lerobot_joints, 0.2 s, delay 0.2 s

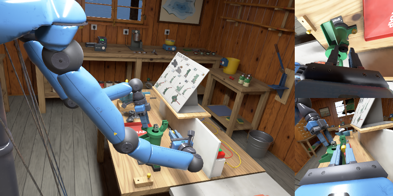R joints 25 28 46 88 -95 74, 608 -223 1015, 34 94 0, 94 -34 0, 16. L joints -25 22 89 8 -93 -21, 568 -51 992, 23 -26 -94, 74 67 0, 34. Torso joints 777. Base. Camera -135 -884 1623, 59 70 -40, 79 -60 11
{"right_j1.pos": 25.5, "right_j2.pos": 28.3, "right_j3.pos": 46.0, "right_j4.pos": 88.3, "right_j5.pos": -95.4, "right_j6.pos": 74.0, "right_grip.pos": 17, "left_j1.pos": -25.4, "left_j2.pos": 22.5, "left_j3.pos": 89.0, "left_j4.pos": 7.8, "left_j5.pos": -92.6, "left_j6.pos": -20.8, "left_grip.pos": 36, "t1.pos": 777.2, "forward.pos": 0.0, "left.pos": 0.0, "turn_left.pos": 0.0}

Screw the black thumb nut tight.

{"right_j1.pos": 25.5, "right_j2.pos": 28.3, "right_j3.pos": 45.8, "right_j4.pos": 88.3, "right_j5.pos": -95.5, "right_j6.pos": 74.0, "right_grip.pos": 0, "left_j1.pos": -26.2, "left_j2.pos": 22.3, "left_j3.pos": 89.2, "left_j4.pos": 7.2, "left_j5.pos": -92.5, "left_j6.pos": -20.2, "left_grip.pos": 35, "t1.pos": 777.2, "forward.pos": -0.4, "left.pos": 0.7, "turn_left.pos": 0.1}
